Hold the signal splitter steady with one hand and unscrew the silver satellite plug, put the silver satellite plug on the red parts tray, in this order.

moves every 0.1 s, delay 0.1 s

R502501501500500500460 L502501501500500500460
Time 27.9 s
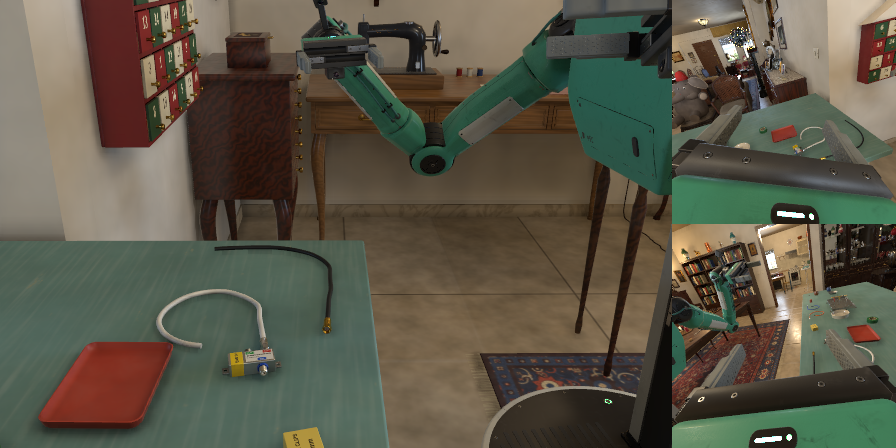C522 R504535514516508402401504485110e559594599 L548511397402508520522539590110e647586360

R499503496501500499460 L497504501501499499460
R499507489503501498460 L491512502502498497460
R497513480506501497460 L482522504503496495469
R495518472509501496464 L473532505504494493500
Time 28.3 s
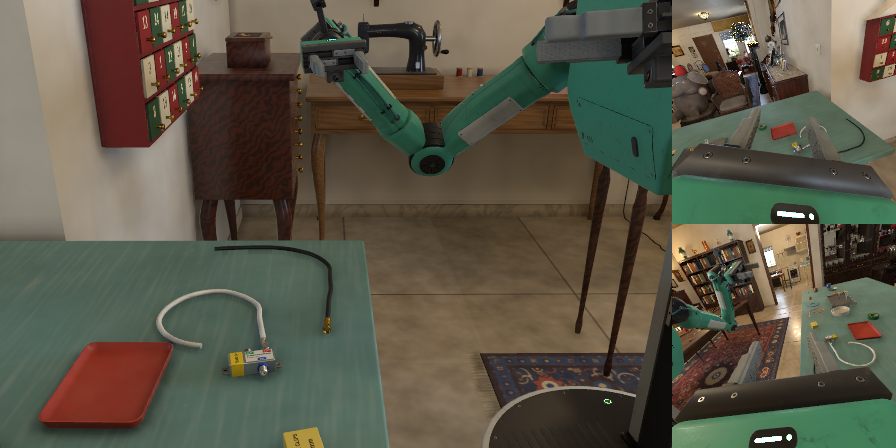C522 R502538509515512402401508486042e557594598 L543516398402511517520535591045e647585360

R493521467510502496500 L467538506505493491500
R492521466511502496500 L466539506505492491500
R493521467511502495500 L467539506505492491500
R493521467511502495500 L467539506505492491500
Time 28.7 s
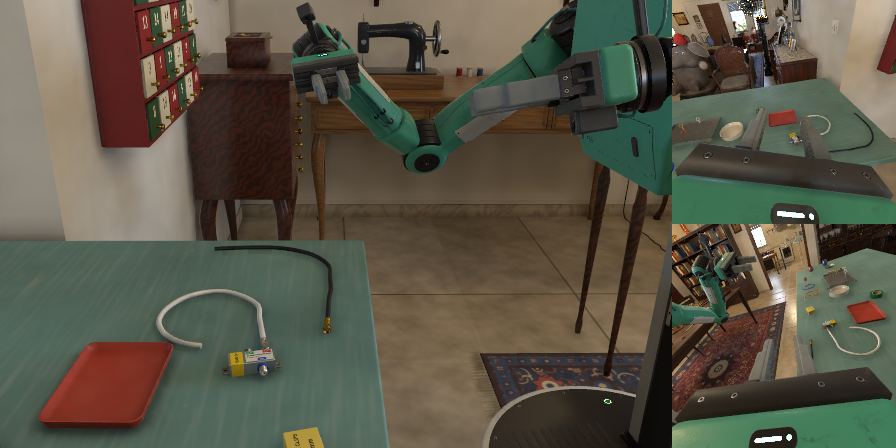C522 R499547495515526404402517490026e552590593 L528532401403523508514526595045e642582357

R493521467510502495500e484490473 L467539506505493491500
R493521467510502495500e485490471 L467539506505493491500
R494521467511502495500e485488470 L467540507505492490500
R494521468511502496500 L467539507505492490500
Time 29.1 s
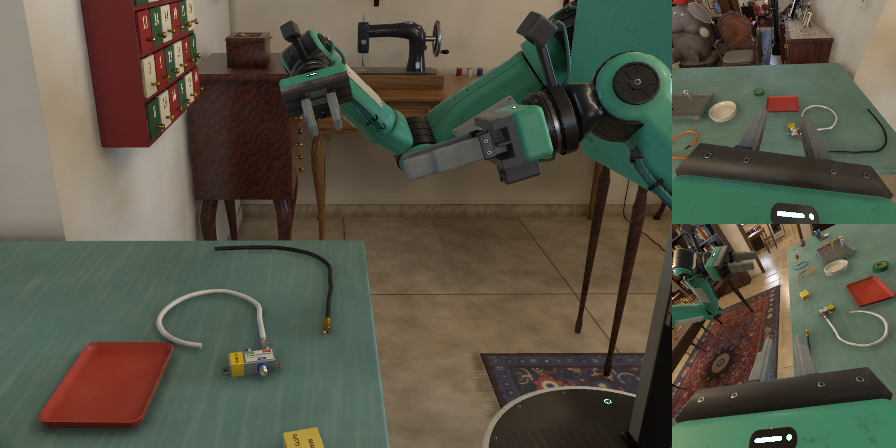C522 R495556480515539409404526495026e546586583 L513549403407535499506518598045e629585360

R494521468510502496500 L467539508505493491500
R493520467510502495500 L467539508505493491500
R493520467511502495500 L467538508506493491500
R494520468511502496500 L467538507506492491500
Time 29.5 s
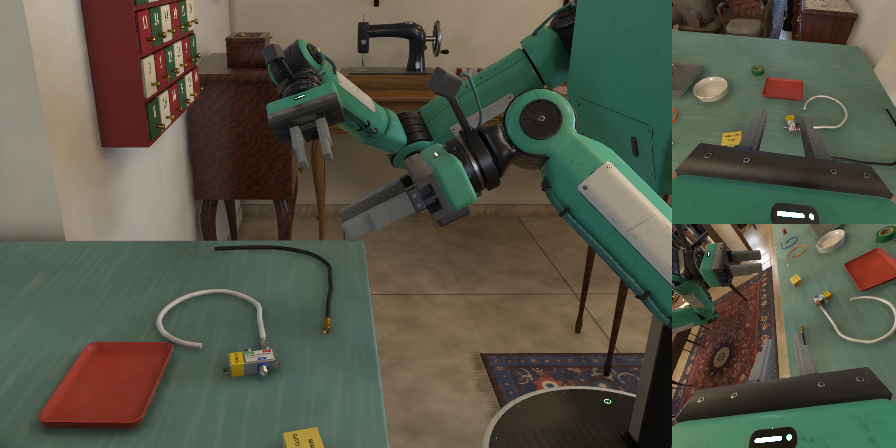C522 R491565465516551416406533502026e541580572 L498565406413548493497510599045e614592370

R494521468510503496500 L467539507505492491500
R495521469510503496500 L468538508505493491500
R495522469510502496500 L468538508505493491500
R495522469509502496500 L469539507505493492500
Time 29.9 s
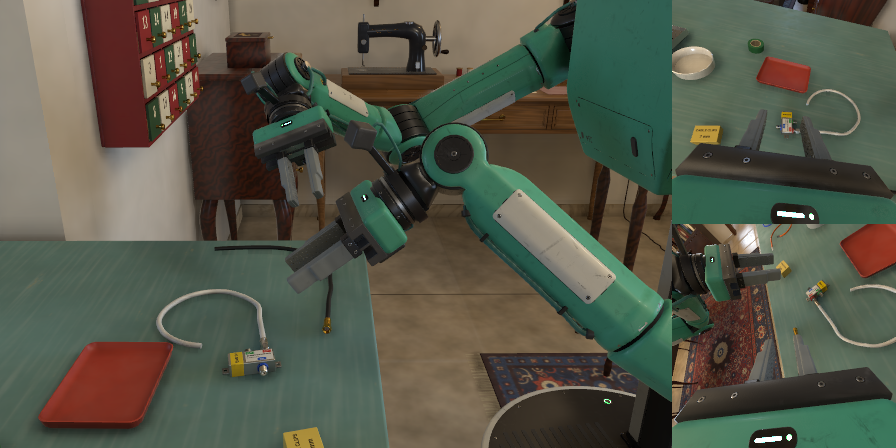C522 R488574451518562424408539511026e538574560 L483582408421560487487503599045e601597381

R497522473507501497500 L472537506504494493500e470501523
R500520480505501498500 L477531504503496495500e475494512
R502517486503501499500 L484524501501497497500e481494509
R503514492 L491518499
